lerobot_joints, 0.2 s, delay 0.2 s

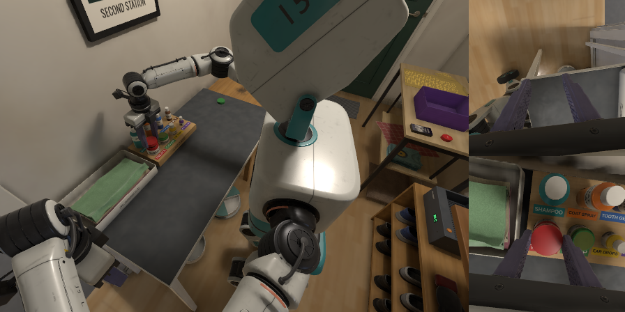R joints 103 19 -104 67 101 -83 59, 589 -132 103, 8 -2 -100, -22 -97 0, 51. L joints 105 67 -86 107 -79 105 -62, 413 343 179, 0 0 -100, 97 -23 0, 52. Torso joints 343. Base. Camera 137 394 728, 12 -65 -75, -97 -24 5
{"right_j1.pos": 102.7, "right_j2.pos": 19.3, "right_j3.pos": -104.3, "right_j4.pos": 66.6, "right_j5.pos": 100.6, "right_j6.pos": -83.3, "right_j7.pos": 58.7, "right_grip.pos": 40, "left_j1.pos": 105.1, "left_j2.pos": 67.3, "left_j3.pos": -85.9, "left_j4.pos": 107.0, "left_j5.pos": -78.9, "left_j6.pos": 105.1, "left_j7.pos": -61.7, "left_grip.pos": 41, "t1.pos": 342.7, "forward.pos": 0.0, "left.pos": 0.0, "turn_left.pos": 0.0}

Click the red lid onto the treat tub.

{"right_j1.pos": 101.9, "right_j2.pos": 19.3, "right_j3.pos": -104.4, "right_j4.pos": 66.7, "right_j5.pos": 100.1, "right_j6.pos": -82.4, "right_j7.pos": 58.8, "right_grip.pos": 32, "left_j1.pos": 105.1, "left_j2.pos": 67.3, "left_j3.pos": -85.9, "left_j4.pos": 107.0, "left_j5.pos": -78.9, "left_j6.pos": 105.1, "left_j7.pos": -61.8, "left_grip.pos": 41, "t1.pos": 342.7, "forward.pos": 0.0, "left.pos": 0.0, "turn_left.pos": 0.0}
